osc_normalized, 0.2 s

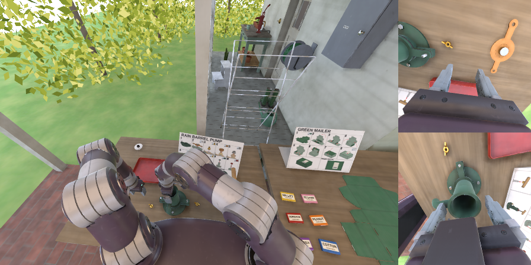R 316 187 171, 0 0 -100, 100 -1 0, 94. L 316 385 114, 0 0 -100, 0 100 0, 55. Base. Camera 22 10 955, 69 6 -72, 9 -100 0

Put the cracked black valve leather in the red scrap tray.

[0.000, 0.000, 0.000, -0.003, 0.003, 0.000, -0.15, 0.000, 0.000, 0.000, 0.000, 0.000, 0.000, -0.17, 0.000, 0.000, 0.000]
